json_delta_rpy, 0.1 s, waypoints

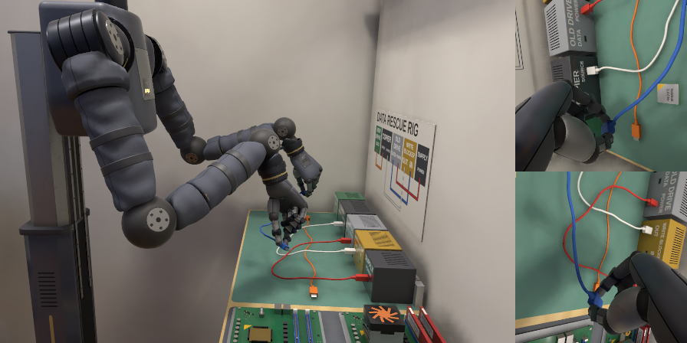R 442 -133 114, -5 -57 -82, 63 63 -46, 5, tips 15 33 124, 15 61 126, 7 45 62, -10 42 56, -22 42 51. L 563 284 117, 15 53 -84, -61 72 34, 4, tips 15 -34 123, 21 -60 125, 6 -46 63, -10 -43 56, -22 -42 51. Base. Camera 341 -974 466, 5 97 -22, 100 -4 2

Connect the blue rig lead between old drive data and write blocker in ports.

{"right": {"position": {"x": 41.9, "y": 2.1, "z": 5.4}, "rotation": {"roll": 6.7, "pitch": 1.6, "yaw": 11.6}, "grip": 0.00, "thumb": {"thumb_x": 3.1, "thumb_y": 22.6, "thumb_z": -8.5}, "index": {"index_x": 4.5, "index_y": -23.6, "index_z": -9.5}, "middle": {"middle_x": -0.1, "middle_y": -0.8, "middle_z": 0.8}, "ring": {"ring_x": -0.1, "ring_y": 0.2, "ring_z": -0.1}, "little": {"little_x": 0.4, "little_y": 0.0, "little_z": -0.1}}, "left": {"position": {"x": 19.9, "y": -37.8, "z": -7.8}, "rotation": {"roll": -4.7, "pitch": -1.5, "yaw": -11.2}, "grip": 0.00, "thumb": {"thumb_x": 4.1, "thumb_y": -25.5, "thumb_z": -10.9}, "index": {"index_x": -0.1, "index_y": 26.5, "index_z": -12.4}, "middle": {"middle_x": -0.1, "middle_y": 0.4, "middle_z": -0.5}, "ring": {"ring_x": -0.5, "ring_y": 0.4, "ring_z": -0.5}, "little": {"little_x": 0.5, "little_y": 0.3, "little_z": 0.2}}, "base": {"forward": 0.4, "left": 0.0, "turn_left": 0.0}}
